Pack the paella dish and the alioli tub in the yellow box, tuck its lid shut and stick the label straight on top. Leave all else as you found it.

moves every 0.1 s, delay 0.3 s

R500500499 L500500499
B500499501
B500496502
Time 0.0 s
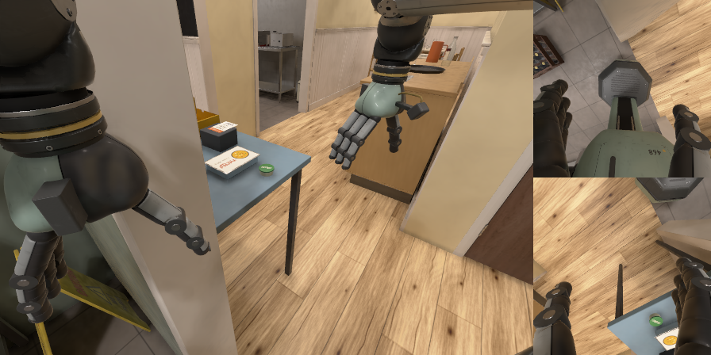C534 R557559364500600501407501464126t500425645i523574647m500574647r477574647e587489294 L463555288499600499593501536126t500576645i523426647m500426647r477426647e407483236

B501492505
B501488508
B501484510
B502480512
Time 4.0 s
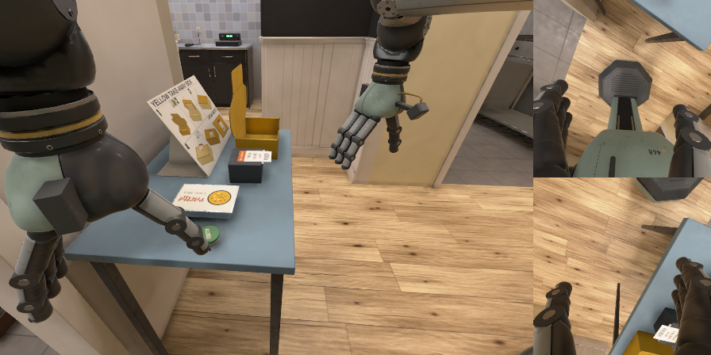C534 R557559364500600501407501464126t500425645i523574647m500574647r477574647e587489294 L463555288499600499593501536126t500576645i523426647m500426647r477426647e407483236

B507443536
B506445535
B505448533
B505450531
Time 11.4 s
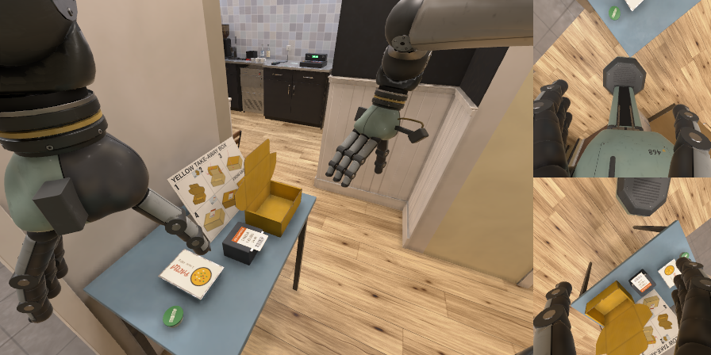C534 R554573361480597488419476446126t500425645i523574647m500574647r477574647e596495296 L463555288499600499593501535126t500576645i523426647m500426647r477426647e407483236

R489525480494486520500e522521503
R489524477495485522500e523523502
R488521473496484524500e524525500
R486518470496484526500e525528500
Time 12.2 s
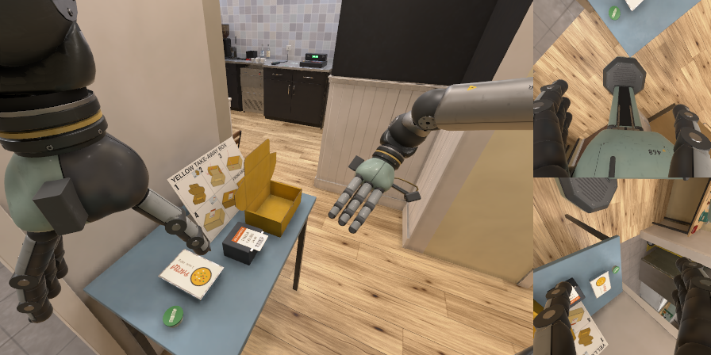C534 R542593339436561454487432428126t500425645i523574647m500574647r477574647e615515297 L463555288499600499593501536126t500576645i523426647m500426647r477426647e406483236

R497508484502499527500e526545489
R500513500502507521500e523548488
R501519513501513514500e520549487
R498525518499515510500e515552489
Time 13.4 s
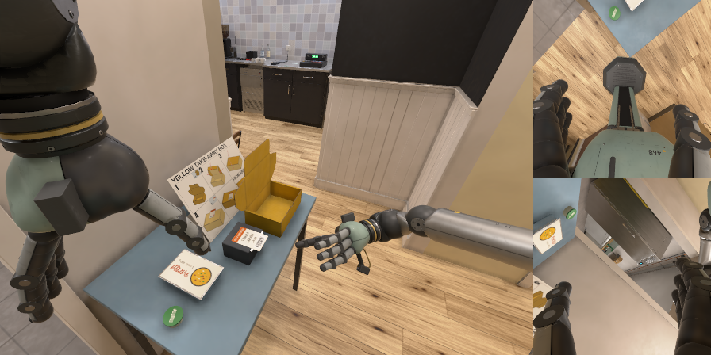C534 R523619343404505471518435426126t500425645i523574647m500574647r477574647e627578295 L463556288499600499593501536126t500576645i523426647m500426647r477426647e406483236

R432517489500493499500e459527532
R432514485502491497500e455519533
R431512479503490496500e452512534
R433510475505488494500e449505534
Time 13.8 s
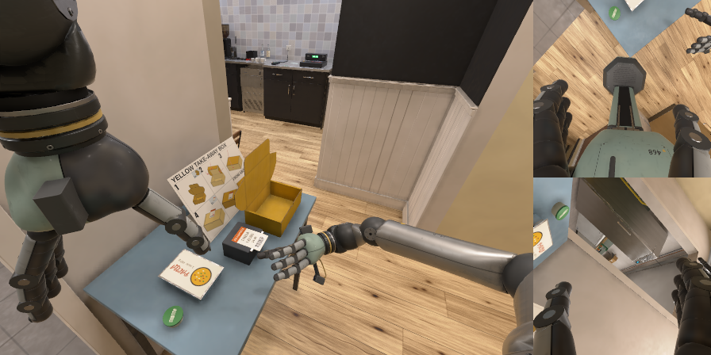C534 R495627341407501464526433430126t500425645i523574647m500574647r477574647e611594308 L463555288499600499593501536126t500576645i523426647m500426647r477426647e407483236

R437509473507487493500e447499533
R444508472509487492500e448492530
R449509470511487491500e447485528
R456510472513487490500e448480524
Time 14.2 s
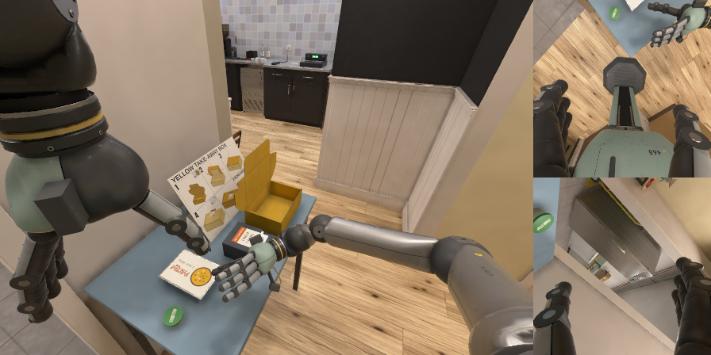C534 R466633331415511448534436431126t500425645i523574647m500574647r477574647e589597323 L464555288499600499593501536126t500576645i523426647m500426647r477426647e407483235

R462512475515487489500e448477520
R469513478516487489500e449472517
R475513482517488489500e451468514
R480514488519489489500e453467510
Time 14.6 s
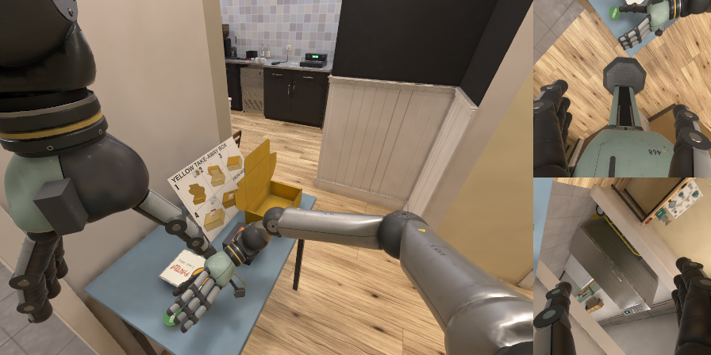C534 R446638318430533436540444427126t500425645i523574647m500574647r477574647e565589333 L464555288499600499593501536126t500576645i523426647m500426647r477426647e407483235

R486514493519490489500e457467506
R490513498519490489500e458466502
R493511504520491490500e462466499
R495509509519492491500e465467496
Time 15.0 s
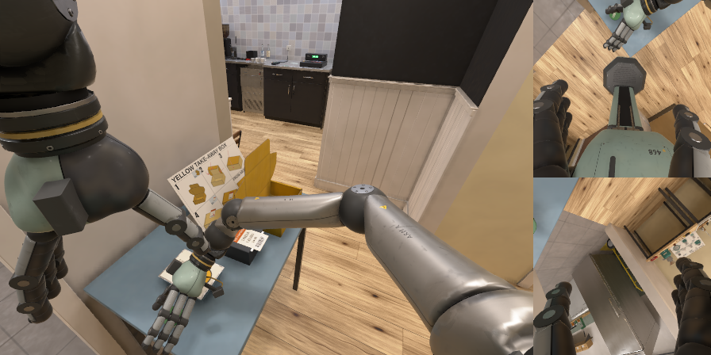C534 R437644313449560438545457421126t500425645i523574647m500574647r477574647e545575338 L464555288499600499593501535126t500576645i523426647m500426647r477426647e407483235

R497507512519493491500e467468494
R500505515518494492500e473472492
R501503517517494493500e475474491
R501501518516495493500
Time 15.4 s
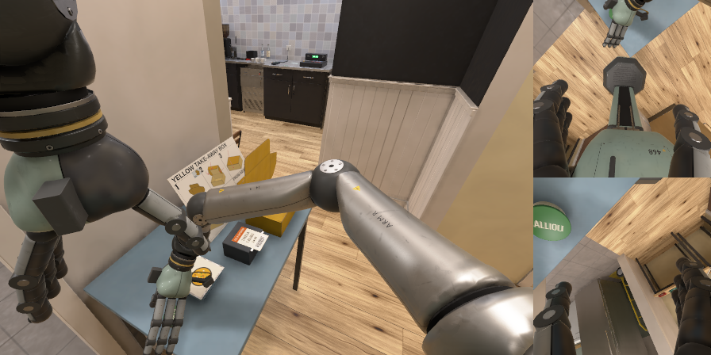C534 R435649317466582454550474418126t500425645i523574647m500574647r477574647e530561336 L464555288499600499593501536126t500576645i523426647m500426647r477426647e407483235

R501499517515496494500
R501498517513496495500
R502497516512497495500
R501496513510498496500e487486492
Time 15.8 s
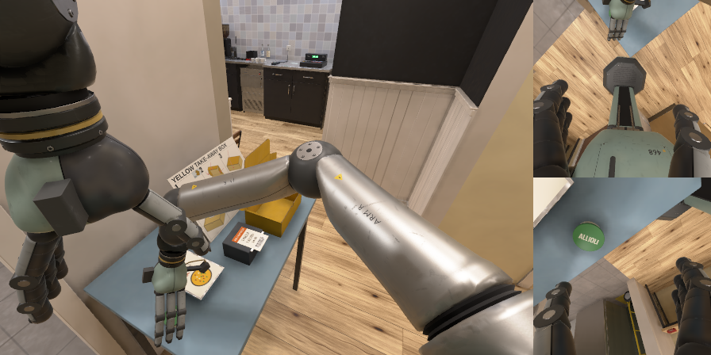C534 R436650326478594473555489417126t500425645i523574647m500574647r477574647e520551333 L464555288499600499593501536126t500576645i523426647m500426647r477426647e407483236

R501496511508498497500e488487492
R501497508506499498500e492490494
R501498505504499499500
R501499503
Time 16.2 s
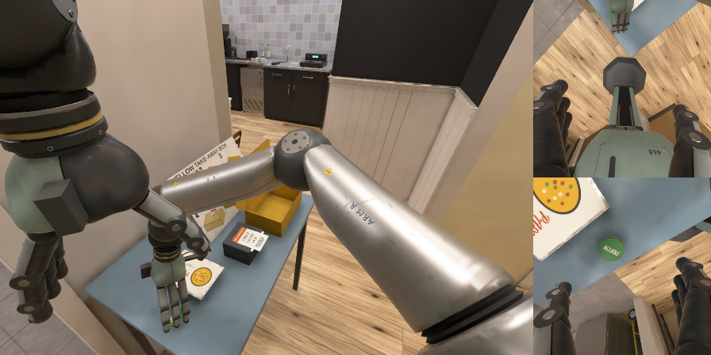C534 R436648333485598486558498419126t500425645i523574647m500574647r477574647e515545329 L464555288499600499593501535126t500576645i523426647m500426647r477426647e407483236

hold
R501500499
hold
hold
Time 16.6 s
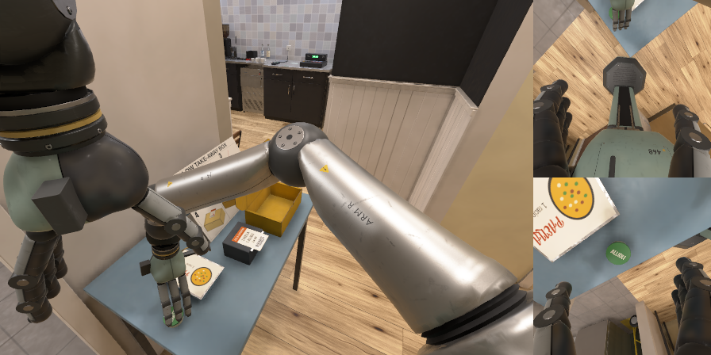C534 R436648334486598489559500419126t500425645i523574647m500574647r477574647e513543328 L464555288499600499593501536126t500576645i523426647m500426647r477426647e407483235

hold
hold
R501500499
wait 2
R500504499t500501500i500499500m500499500r500499500
R500509499501500500500t500504500i500496500m500496500r500496500
R498517499t500507500i500493500m500493500r500493500
R496524498t500510500
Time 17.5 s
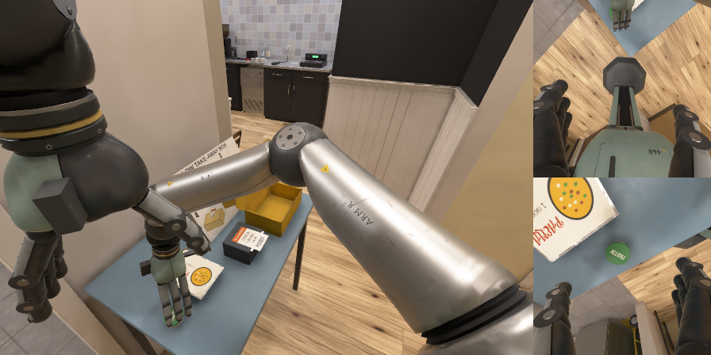C534 R436648334486598489559500419126t500425645i523573647m500573647r477573647e513544328 L464555288499600499593501536126t500576645i523426647m500426647r477426647e407483236

R495529498t500510500i500494500m500494500r500494500
R495531499t500509500i500493500m500493500r500493500
R496530499t500507500i500491500m500491500r500491500
R497527499t500506499i500490499m500490499r500490499
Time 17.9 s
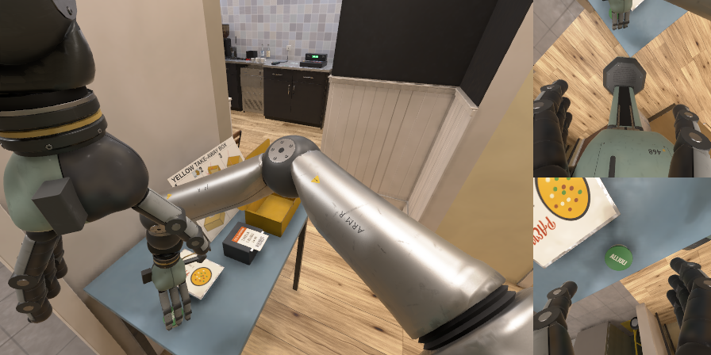C534 R434660334486598490559500419110t500436646i523564647m500564647r477564647e510551327 L464555288499600499593501536126t500576645i523426647m500426647r477426647e407483235

R498524499501500500500t500505500i500489500m500489500r500489500
R500521499t500505500i500489500m500489500r500489500e495521498
R501518500t500506499i500495500m500495500r500495500e500519498
R501515500t500507499i500495500m500495500r500495500
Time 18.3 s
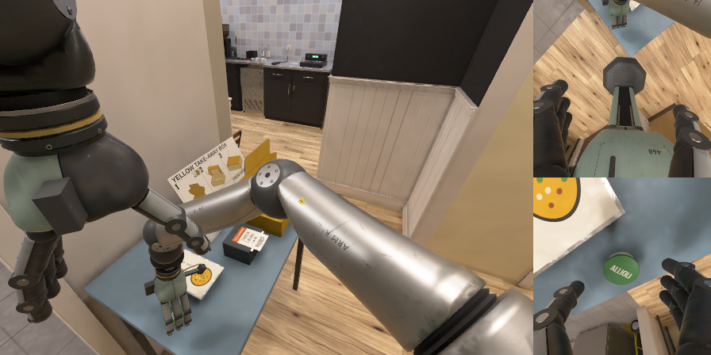C534 R433670334486599490559500419093t500443645i523554647m500554647r477554647e506560325 L464555288499600499593501536126t500576645i523426647m500426647r477426647e407483235

R500510499t500508500i500495500m500495500r500495500
R500507499t500509500i500495500m500495500r500495500
Rt500509500i500495500m500495500r500495500
Rt500503500i500499500m500499500r500499500
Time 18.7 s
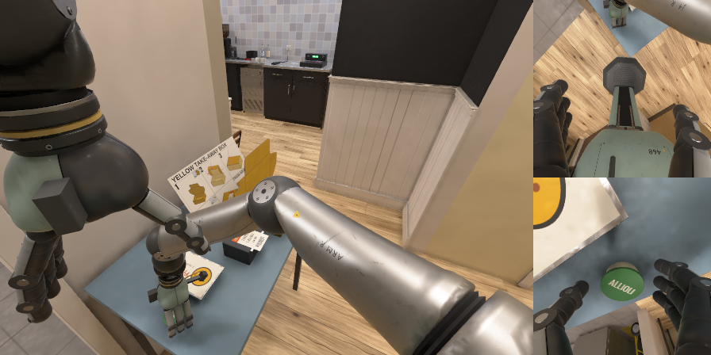C534 R433677334486599490559500419077t500450645i523545647m500545647r477545647e505566324 L464555288499600499593501536126t500576645i523426647m500426647r477426647e407483235

Ri500498500m500498500r500498500
Rt500504500i500494500m500494500r500494500
Rt500501500i500499500m500499500r500499500
Rt500504500i500497500m500497500r500497500
Rt500505500i500495500m500495500r500495500
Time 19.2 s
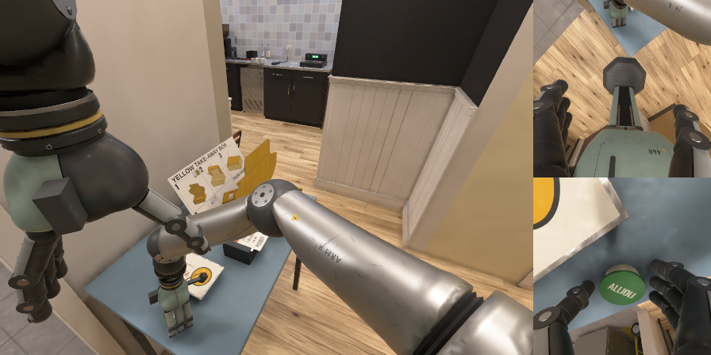C534 R433678334486599491559501419068t500456645i523541647m500541647r477541647e505567324 L464555288499600499593501536126t500576645i523426647m500426647r477426647e407483235

hold
Rt500505500i500495500m500495500r500495500
Rt500505500i500495500m500495500r500495500
Rt500505500i500495500m500495500r500495500
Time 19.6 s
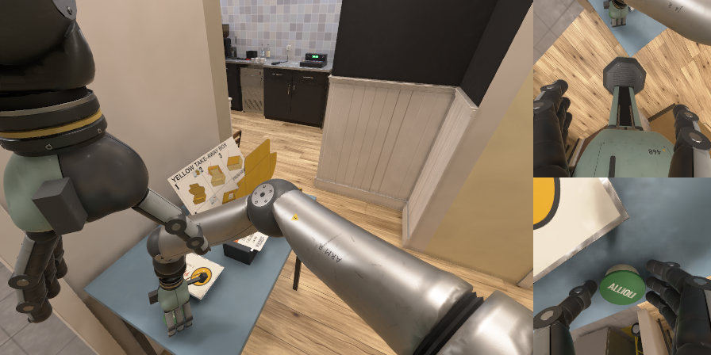C534 R433678334486599491559501419058t500460645i523536647m500536647r477536647e505567324 L464555288499600499593501536126t500576645i523426647m500426647r477426647e407483235

Rt500505500i500495500m500495500r500495500
Rt500500499i500495500m500500499r500495500
Ri500495500r500495500
Ri500495500r500495500
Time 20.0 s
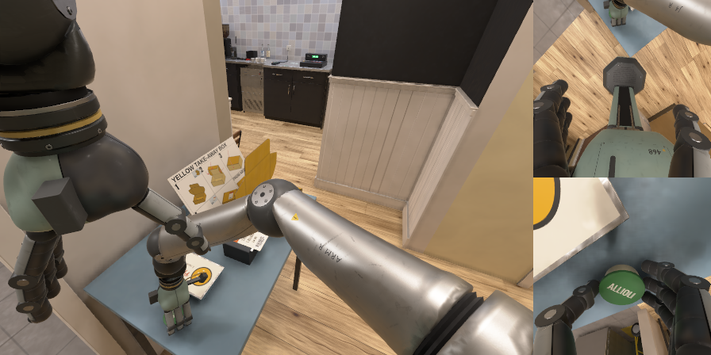C534 R433678334486599491559501419051t500464645i523530647m500533647r477530647e505567324 L464555288499600499593501536126t500576645i523426647m500426647r477426647e407483235

Ri500495500r500500499
Ri500495500m500501501r500501500
Rt500500501i500495500
Ri500495500
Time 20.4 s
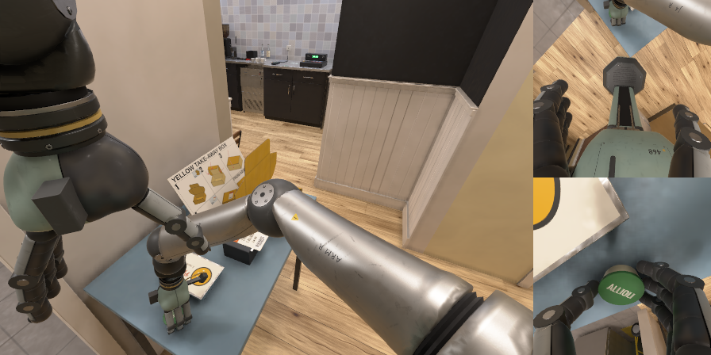C534 R433678334486599491559501419053t500463645i523525647m500533646r477527647e505567324 L464555288499600499593501536126t500576645i523426647m500426647r477426647e407483235

Ri500495500
Ri500495500
Ri500494500
Rt500502499i500499499m500499499r500499499
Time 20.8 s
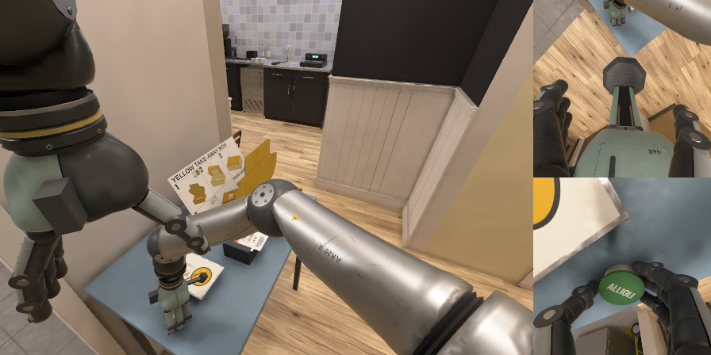C534 R433678334486599491559501419054t500462645i523519647m500534647r477529647e505567324 L464555288499600499593501536126t500576645i523426647m500426647r477426647e407483235

Rt500506499i500499499m500497499r500497499
Rt500509498i500498499m500496499r500496499
Rt500509498i500496498m500496499r500495499
Rm500496500
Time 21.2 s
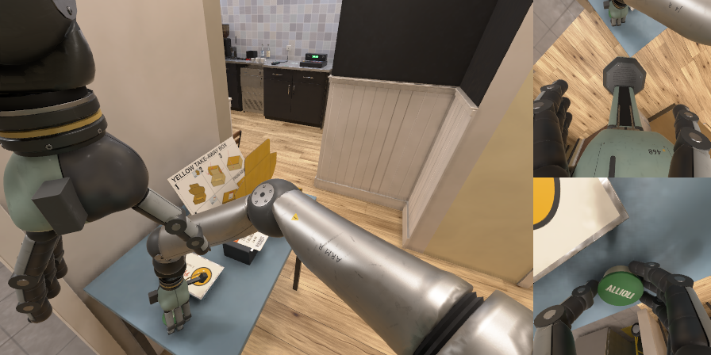C534 R433678334486599491559501419051t500464645i523518647m500533646r477528646e505567324 L464555288499600499593501536126t500576645i523426647m500426647r477426647e407483235

Rt500508499i500495499m500495500r500493499
hold
hold
hold
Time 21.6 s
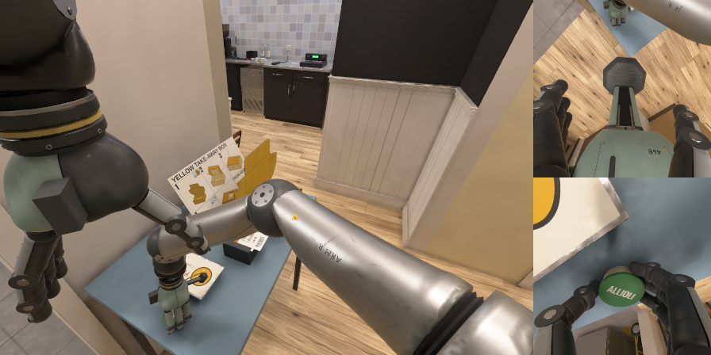C534 R433678334486599491559501419048t500466644i523517646m500532646r477528646e505567324 L464555288499600499593501536126t500576645i523426647m500426647r477426647e407483235

Lt500502499i500498499m500498499r500498499
Lt500509495i500491496m500491496r500491496
Lt500518488i500481489m500481489r500481489
Lt500523483i500476485m500476485r500476485
Lt500520483i500481486m500481486r500481486
Lt500513489i500489491m500489491r500489491
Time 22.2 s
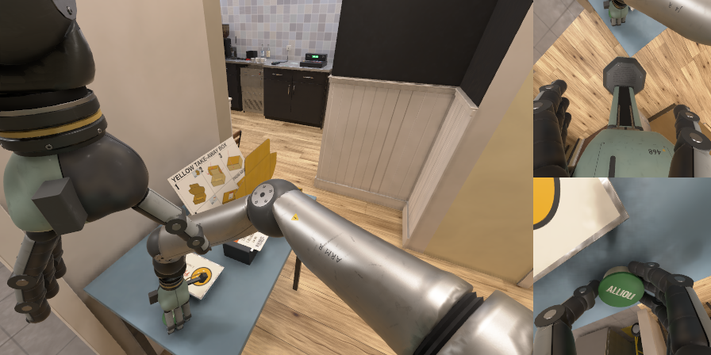C534 R433678334486599491559501419048t500465645i523516646m500531647r477527647e505567324 L464555288499600499593501536126t500580643i523421644m500421644r477421644e407483235

hold
Lt500503497
hold
R501498499
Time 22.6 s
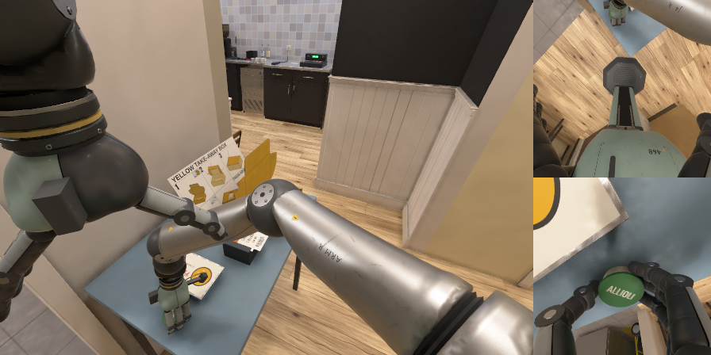C534 R433678334486599491559501419048t500465645i523516646m500531647r477527647e505567324 L464555288499600499593501536126t500601627i523399630m500399630r477399630e407483235

R501495499
R501489499
R501482499
R508477503500501500500 L500503501500499500500
R520473509500502500500 L498508505500498500500
